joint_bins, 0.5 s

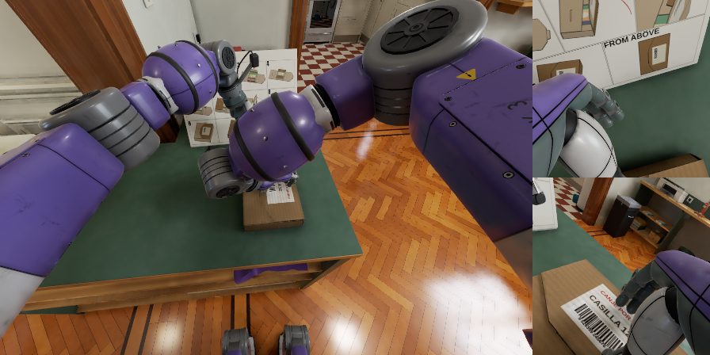R joints 126 2 -122 105 -109 102 -11, 466 -40 66, 20 -10 -97, 44 -88 18, 49, tips 14 16 123, 21 80 125, 4 80 125, -12 81 122. L joints 109 7 -73 38 83 -82 49, 630 7 112, -52 -42 -74, -78 -12 62, 81, tips 15 2 124, 21 -94 126, 4 -95 126, -13 -96 121. Torso joints 402. Base. Camera 170 -4 474, 61 -3 -79, -5 -100 0

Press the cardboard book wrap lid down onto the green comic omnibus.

133 133 130 134 130 130 127 142 128 127 128 128 128 128 128 128 128 128 128 128 128 128 128 128 128 128 128 217 128 128 128 128 128 128 128 128 128 128 128 128 128 128 128 128
